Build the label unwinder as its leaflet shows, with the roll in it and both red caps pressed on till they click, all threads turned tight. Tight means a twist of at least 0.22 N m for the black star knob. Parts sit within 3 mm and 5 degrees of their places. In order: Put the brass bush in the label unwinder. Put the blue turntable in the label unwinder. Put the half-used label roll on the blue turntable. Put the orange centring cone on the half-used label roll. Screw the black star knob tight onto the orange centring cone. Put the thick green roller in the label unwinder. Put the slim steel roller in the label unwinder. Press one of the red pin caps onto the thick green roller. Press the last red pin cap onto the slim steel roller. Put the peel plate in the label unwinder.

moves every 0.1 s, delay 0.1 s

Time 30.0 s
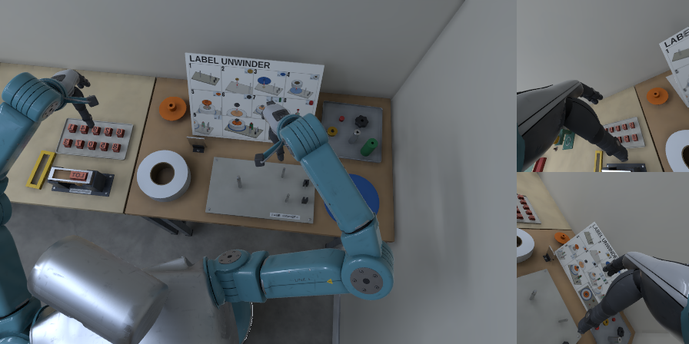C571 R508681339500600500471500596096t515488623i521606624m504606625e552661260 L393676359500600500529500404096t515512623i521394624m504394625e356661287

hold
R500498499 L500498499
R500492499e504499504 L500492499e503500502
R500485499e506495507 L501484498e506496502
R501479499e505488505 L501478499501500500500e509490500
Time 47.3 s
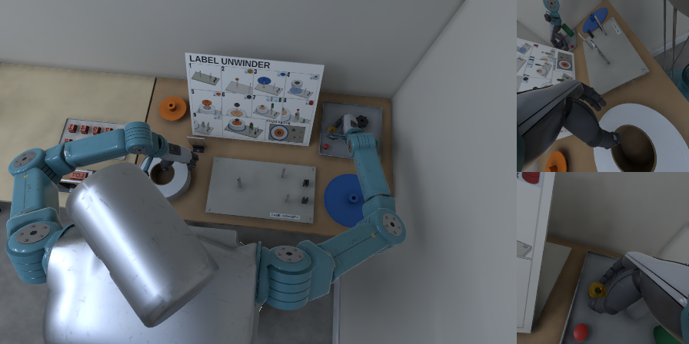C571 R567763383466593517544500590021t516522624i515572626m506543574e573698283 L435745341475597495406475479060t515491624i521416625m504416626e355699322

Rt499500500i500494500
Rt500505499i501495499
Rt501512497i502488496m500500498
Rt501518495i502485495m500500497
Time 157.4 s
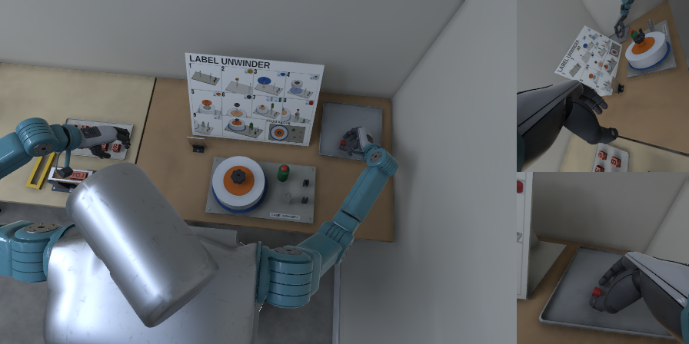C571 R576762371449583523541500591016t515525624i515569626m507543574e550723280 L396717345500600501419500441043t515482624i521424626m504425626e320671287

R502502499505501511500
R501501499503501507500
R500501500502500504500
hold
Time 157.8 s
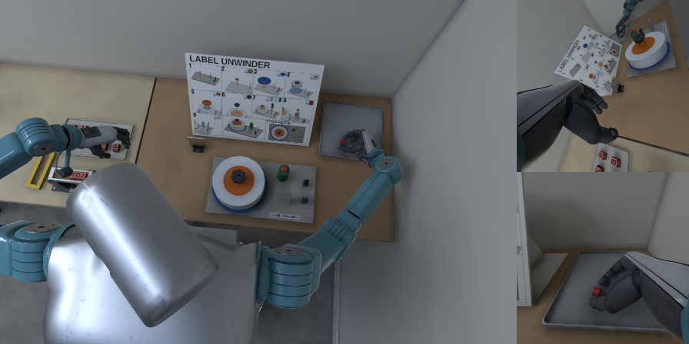C571 R576763371438573528541500591016t515525624i515569626m507543574e551723281 L396717345500600501419500441043t515482624i521424626m504425626e320671287

hold
hold
R501501499t500505500i500494500
R501502498
Rt500505500i500493500
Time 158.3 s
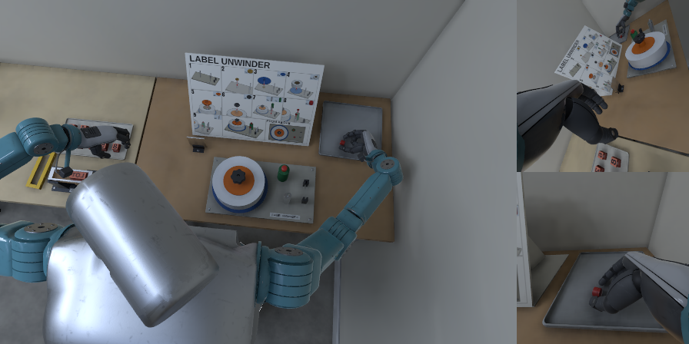C571 R576763371437572529541500591015t515526624i515568626m507543574e551722282 L396717345500600501419500441043t515482624i521424626m504425626e320671287

Rt500504500i501493500
Rt500504500i501493500
Rt499502500i500497499
Rt500504499i500495498
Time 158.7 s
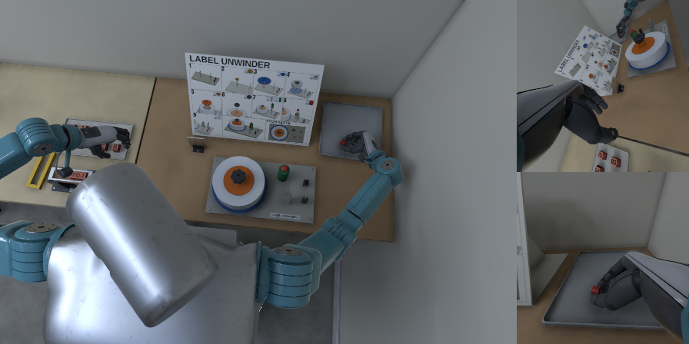C571 R576763371437572529541500591007t515530625i516560626m507543574e551722281 L396717345500600501419500441043t515482624i521424626m504425626e320671287

R500499500t500508498i501492497m500500497
R500498500498500497500t501511496i502489496
R499497500497500492500m500500497
R498495501495500488500t501511497i502488497m500500497
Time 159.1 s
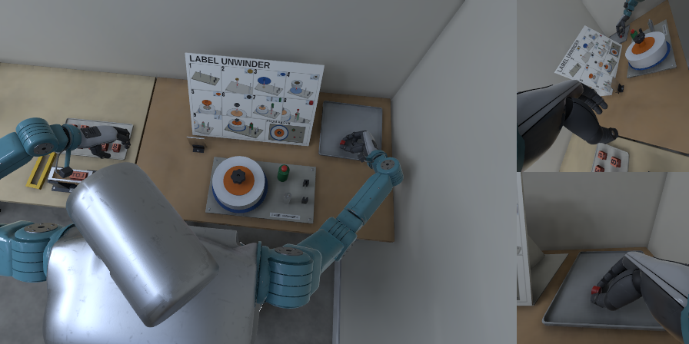C571 R576763371440575527541500591005t515531624i516559625m507543572e551723280 L396717345500600501419500441043t515482624i521424626m504425626e320671287

R497495501493500485500i502489497m500500497
R498495502492500483500m500500497
R497495502493500483500
R497496501493500483500m500500497
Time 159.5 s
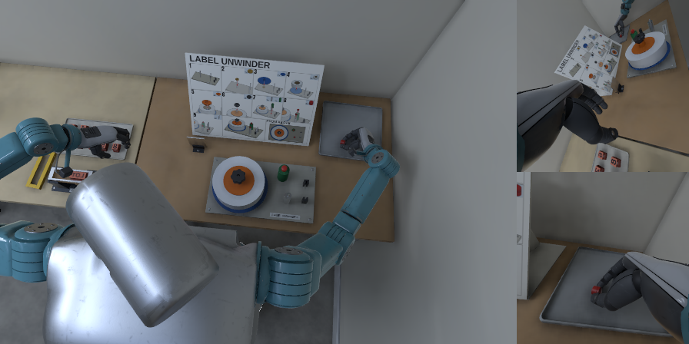C571 R576761371455587520541500591005t515531624i516559626m507543569e550724278 L396717345500600501419500441043t515482624i521424626m504425626e320671287

R497498501492500483500
R497499502492500483500
R497499502492499483500m500500497
R496500501492499483500
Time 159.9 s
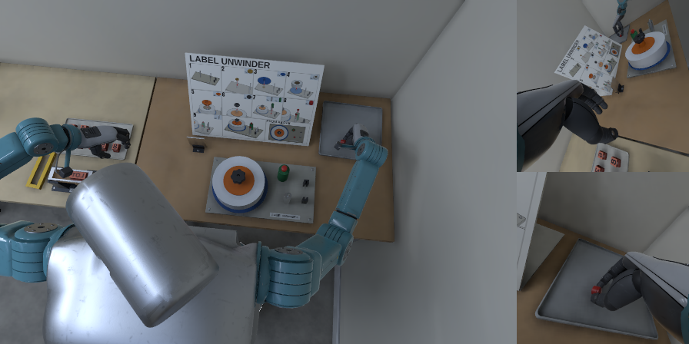C571 R576761371479597510541500591005t515531624i516559626m507544566e549724278 L396717345500600501419500441043t515482624i521424626m504425626e320671287

R497499501493500483500
R496500501493500483500m500501499
R496500502492500483500
R496501502492500483500
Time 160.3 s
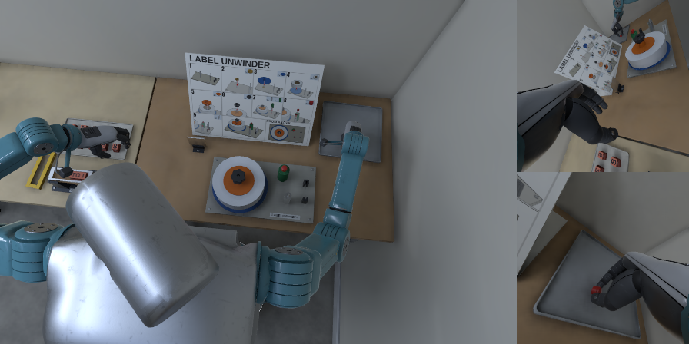C571 R575761371504600499541500591005t515531624i516559626m507544563e548725280 L396717345500600501419500441043t515482624i521424626m504425626e320671287

R497501502493500483500
R497501501492500483500
R497501501492500483500
R497502502492500483500
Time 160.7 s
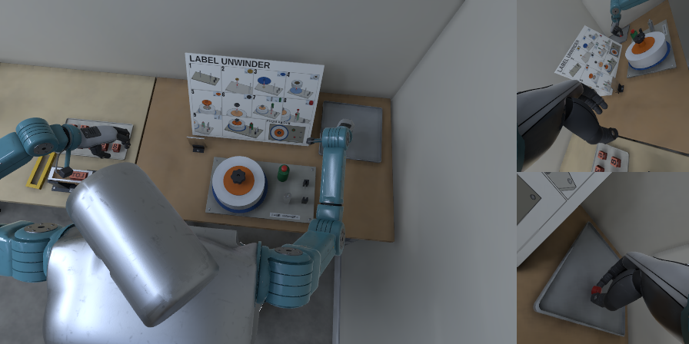C571 R575761371529595487541500591005t515531624i516559626m507545563e546724284 L396717345500600501419500441043t515482624i521424626m504425626e320671287

R496505501492500483500
R496506501493500483500
R497506501493500483500t502511497
R498505502494500486500
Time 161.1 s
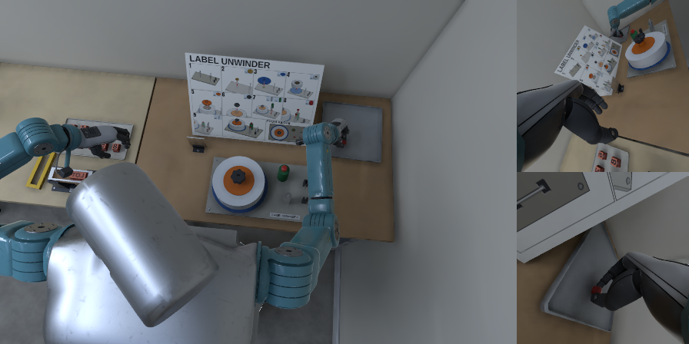C571 R574762371554581476541500591005t515531624i516559626m507545563e541724289 L396717345500600501419500441043t515482624i521424626m504425626e320671287

R498504501495500489500
R499503500496500493500
R500501500498500496500
R500501500
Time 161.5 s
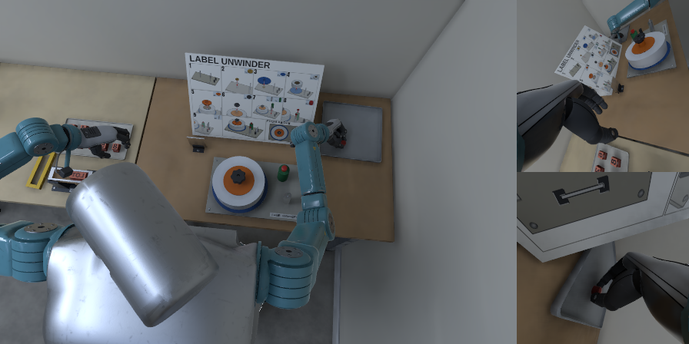C571 R574763372564571471541500591006t516531624i516559626m507545563e539724291 L396717345500600501419500441043t515482624i521424626m504425626e320671287

hold
hold
hold
hold
Rt501506498i500495498
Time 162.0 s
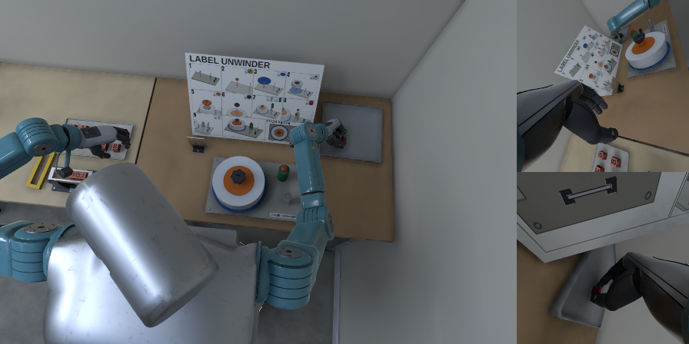C571 R574763372565570471541500591005t516531624i516559626m507545563e539724291 L396717345500600501419500441043t515482624i521424626m504425626e320671287

Rt501500500i500499500
Rt500499500i500501500
R500500500t500498500i500501500
Rt500498500i500502500
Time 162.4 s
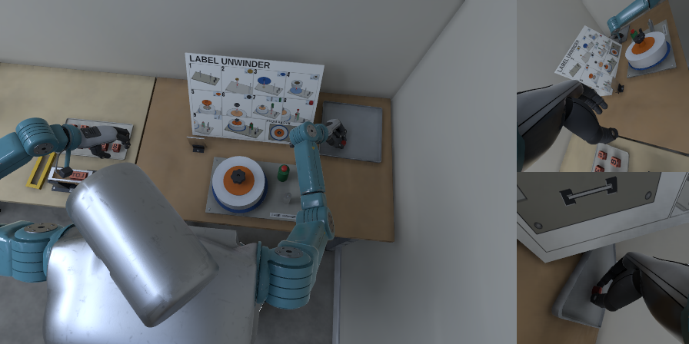C571 R574763372565570471541500591008t515530624i516561626m507545563e539724291 L396717345500600501419500441043t515482624i521424626m504425626e320671287

Rt500497500i500503500
Rt500492500i500510499m500500502
Rt500494500i499509499m500499507
Rt500497500m500500506
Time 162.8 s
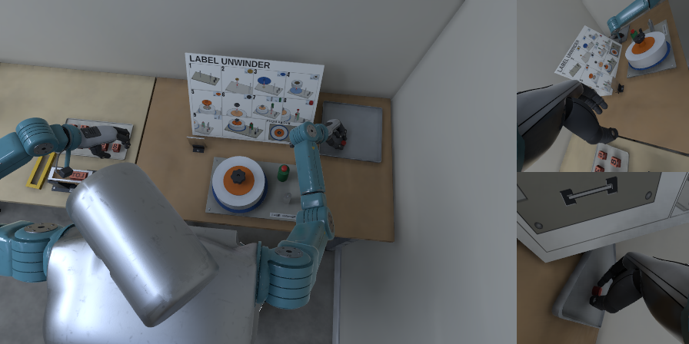C571 R574763372565570471541500591016t515525624i516566626m507544564e539724291 L396717345500600501419500441043t515482624i521424626m504425626e320671287

Rm499500506
Rm499500505
Rm500500502
R500499500501499501500m500500502
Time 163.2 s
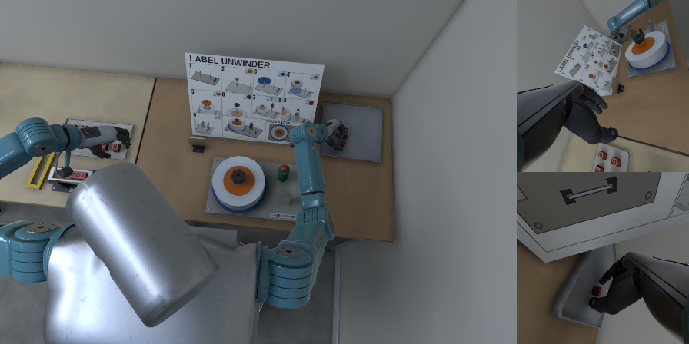C571 R574763372565570471541500591019t515523624i515571625m506544572e539724291 L396717345500600501419500441043t515482624i521424626m504425626e320671287

R500498499502496504500i500499500m500500502
R501497498503494509500
R502497498505492513500
R503497498505490515500
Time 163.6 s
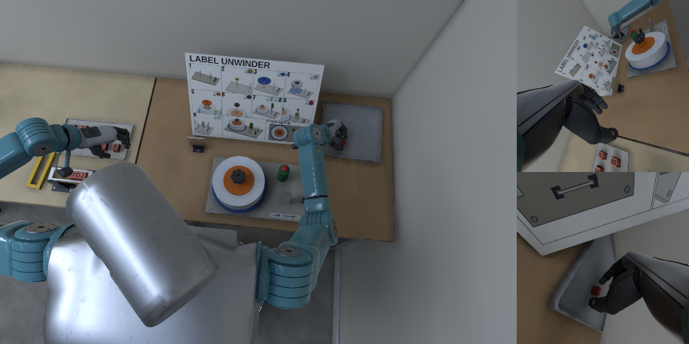C571 R574762371560577477535500594019t515523624i515571625m506543574e541725288 L396717345500600501419500441043t515482624i521424626m504425626e320671287

R503498498505490516500
R502498498504490517500
R502499498504490517500
R503499499503490517500
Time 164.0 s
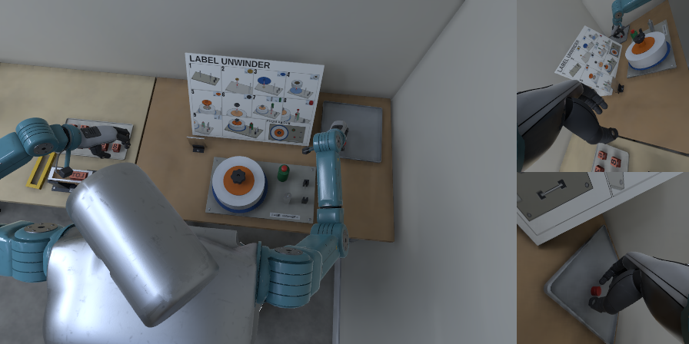C571 R574762371543590491521500598019t515523624i515571625m506544574e548724281 L396717345500600501419500441043t515482624i521424626m504425626e320671287

R503499499502490517500
R503500499502490517500
R503500499502489517500
R503500499501490516500
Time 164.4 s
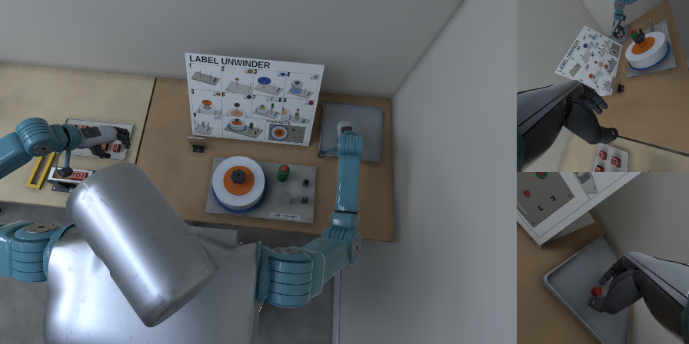C571 R575762371520598499506500600019t515523624i515571625m506544574e555722277 L396717345500600501419500441043t515482624i521424626m504425626e320671287

R503501500500492514500
R502501500500494511500
R501500500500496507500
R500500500
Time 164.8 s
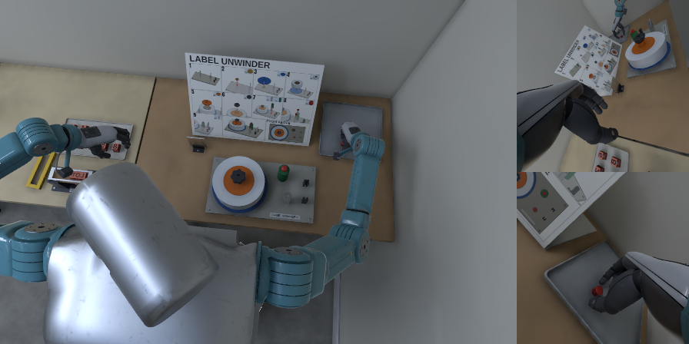C571 R575763371502600501494500600019t515523624i515571625m506544574e559718278 L396717345500600501419500441043t515482624i521424626m504425626e320671287

hold
R499501500500500501500
hold
R500500500
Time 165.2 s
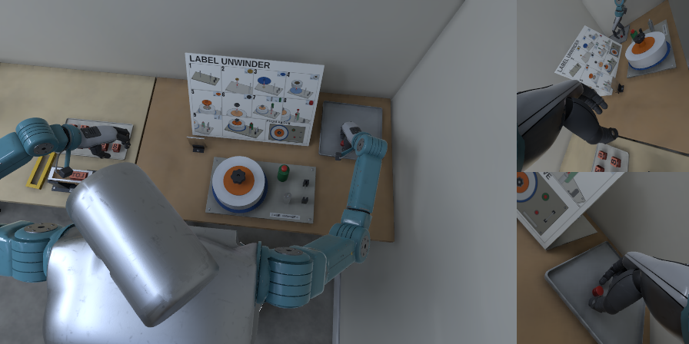C571 R575763371500600500493500600019t515523624i515571625m506544574e559718278 L396717345500600501419500441043t515482624i521424626m504425626e320671287

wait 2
R501500500t500505500i500496500
hold
R501500500t500505500i500496500
Rt500504500i500496500
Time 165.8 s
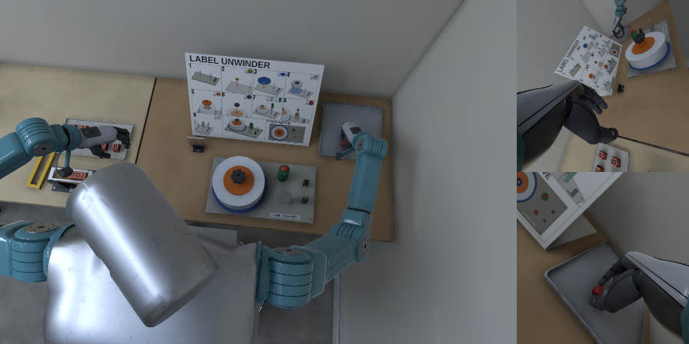C571 R575763371500600500493500600013t515528624i515567625m506544574e559717278 L396717345500600501419500441043t515482624i521424626m504425626e320671287

Rt500504500i500496500
Rt500504500i500496500
Rt500504500i500495500
R500498500t499504500i500495500
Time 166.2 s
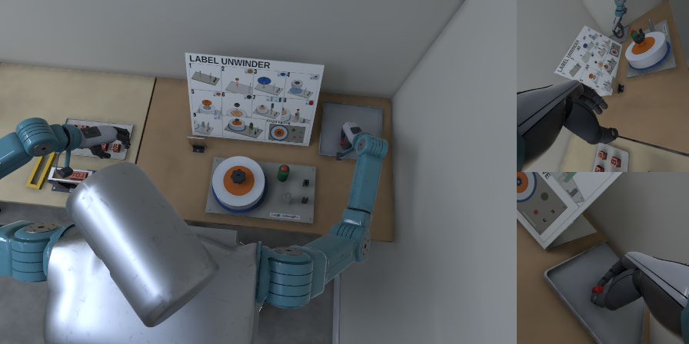C571 R575763371500600500493500600007t516532624i515563626m506544574e559717278 L396717345500600501419500441043t515482624i521424626m504425626e320671287

R499490499500498500500t500501500i500499500
R497482497500496500500t500505498i501495498m500500499
R485482488500491500500t501510496i501490496m500500497
R473488477499485500500t501513496i502488496
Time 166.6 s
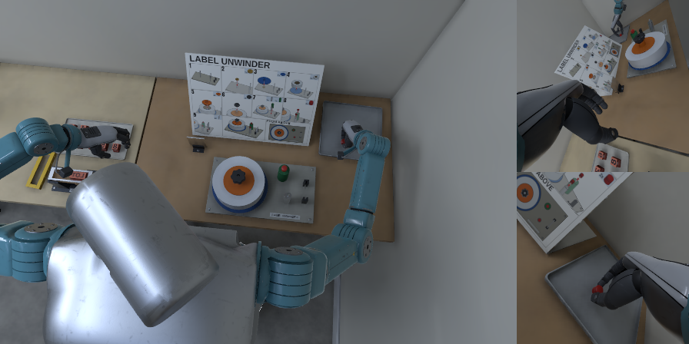C571 R573757369500600501487499599005t515533624i516561625m506544573e561717276 L396717345500600501419500441043t515482624i521424626m504425626e320671287

R466492470499482500500m500500497
R465494468500482500500m500500497
R465494467500482500500m500500497
R466491467499481500500m500500497
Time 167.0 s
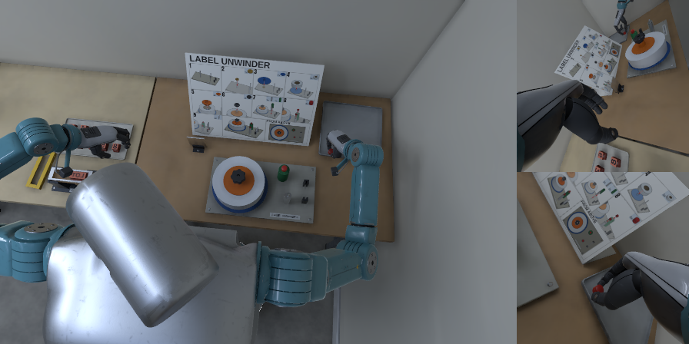C571 R560754357501600500465500594004t515534624i516561625m506544570e563718267 L396717345500600501419500441043t515482624i521424626m504425626e320671287

R466488467499481501500
R467486467499481501500m500500497
R468484467499482501500
R468482468500482501500
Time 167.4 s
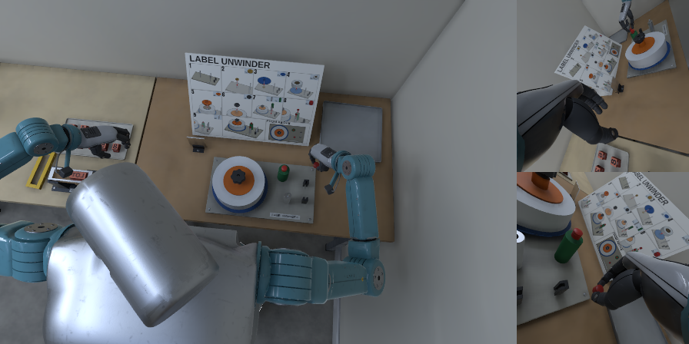C571 R544748342501600500438500579004t515534624i516561625m506544566e566715255 L396717345500600501419500441043t515482624i521424626m504425626e320671287

R469481468500481501500m500500497
R470479468499481500500
R471478468499482500500
R472479469499482501500
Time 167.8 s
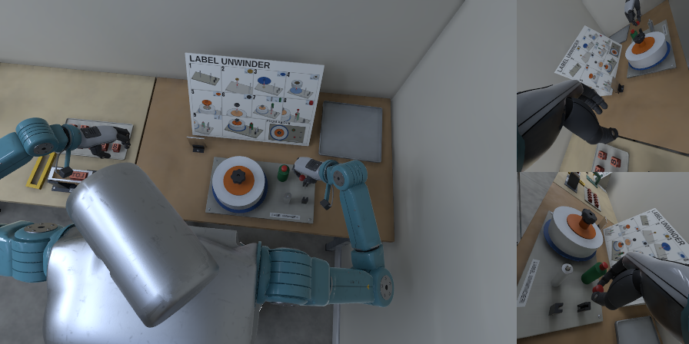C571 R531739328501600500420501560004t515534624i516561625m506544563e569712251 L396717345500600501419500441043t515482624i521424626m504425626e320671287

R476485474499485501500
R482491480499489500500
R490498489500493500500
R496503496
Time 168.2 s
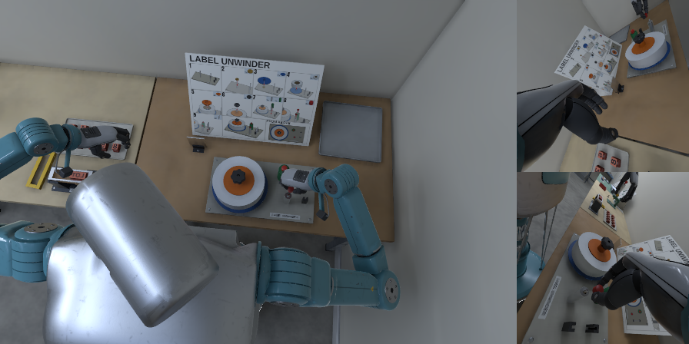C571 R523735320501600500411501546004t515534624i516561625m506544563e571710250 L396717345500600501419500441043t515482624i521424626m504425626e320671287

R499503499499499501500
R500502500
hold
hold
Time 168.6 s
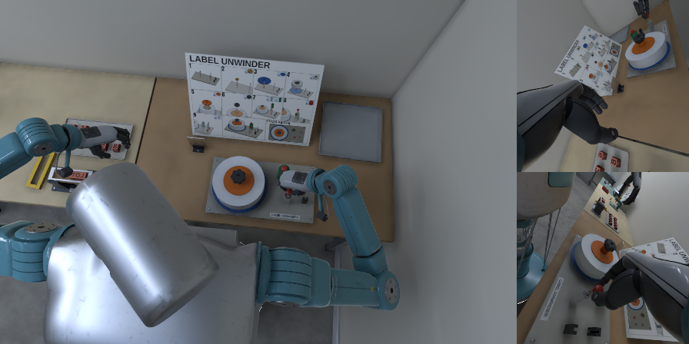C571 R523736319501600500410501544004t515534624i516561625m506544563e570710249 L396717345500600501419500441043t515482624i521424626m504425626e320671287

hold
R500504497
R500507494
R500508495e494505492
R500507498t502512496m500501499e495505495
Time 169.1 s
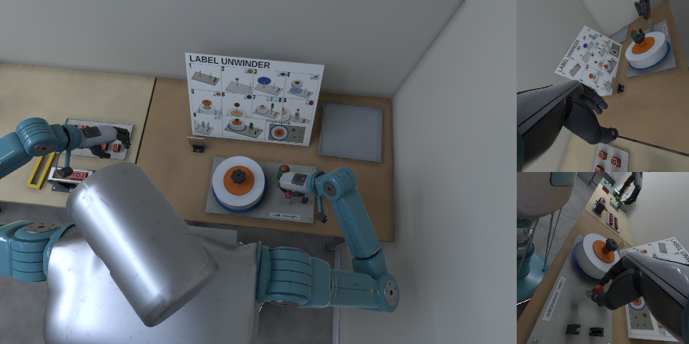C571 R523738318500600500410501544004t515534624i516561625m506544563e569711247 L396717345500600501419500441043t515482624i521424626m504425626e320671287

R500506500
R500505501
R500503500
hold
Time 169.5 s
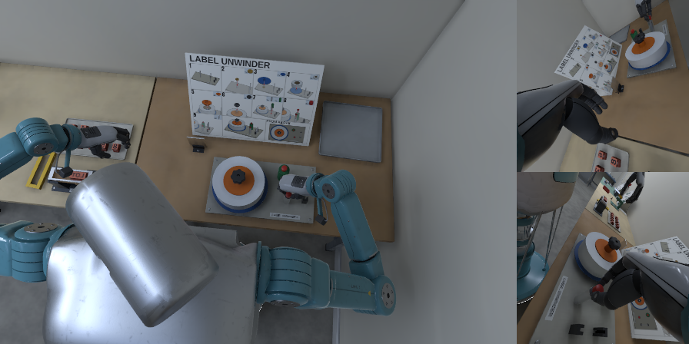C571 R523740318500600500410501544004t516534624i516561625m506545562e568712246 L396717345500600501419500441043t515482624i521424626m504425626e320671287

hold
hold
Rt502519493i503480492m500500501
R500501500t503529487i505471486
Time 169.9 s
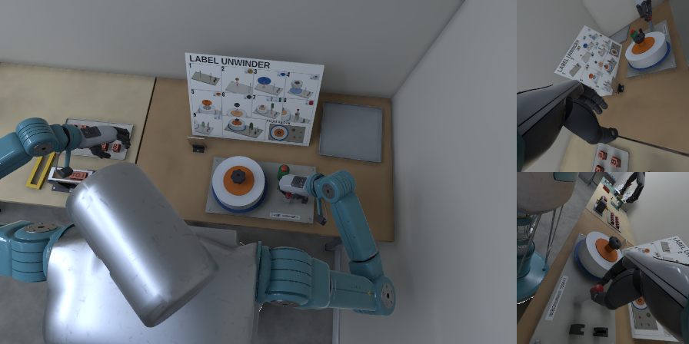C571 R523740318501600500410501544004t516534624i516561625m506545562e568712246 L396717345500600501419500441043t515482624i521424626m504425626e320671287

R500503500t503529486i506470485
R500504500t503529486
R500505500t503529487
R500506500i506470485
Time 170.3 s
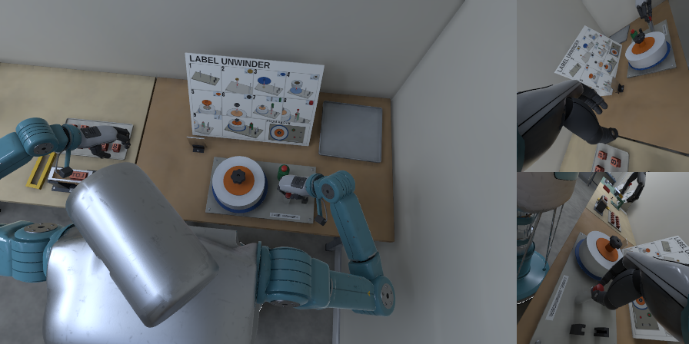C571 R523741318501600500410501544002t517536623i516561625m506545563e568712246 L396717345500600501419500441043t515482624i521424626m504425626e320671287

R500506500
R500507500
hold
hold
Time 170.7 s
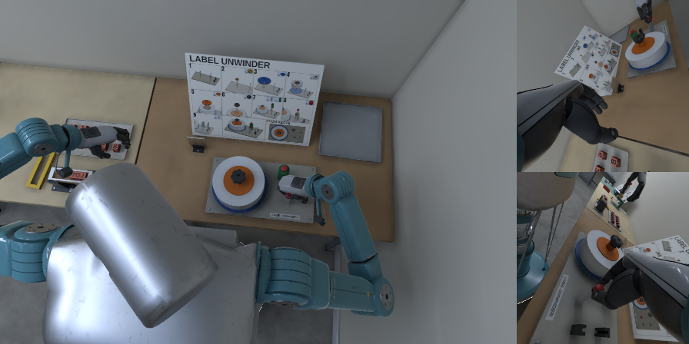C571 R523742318500600500410500544002t517535623i516560624m506545563e568713245 L396717345500600501419500441043t515482624i521424626m504425626e320671287

R501504500500501500500t501522491i504477491
R501503499500502500500t500508498i501492498
R500501499499503500500t500499500i499500500
R500498499t500498500i498501499
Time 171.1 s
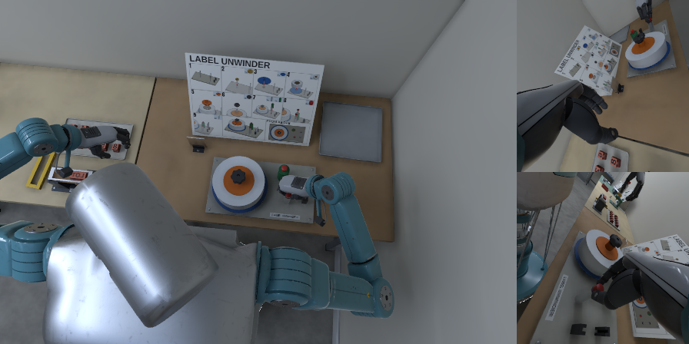C571 R523742318500600500411500547004t517534624i516562625m506545563e568713245 L396717345500600501419500441043t515482624i521424626m504425626e320671287

R500490500500501500500t500498500
R500481500t501498500i500501500
R500476500t500493500i499505500m500499502
R500478500t499487500i499512500m500500502
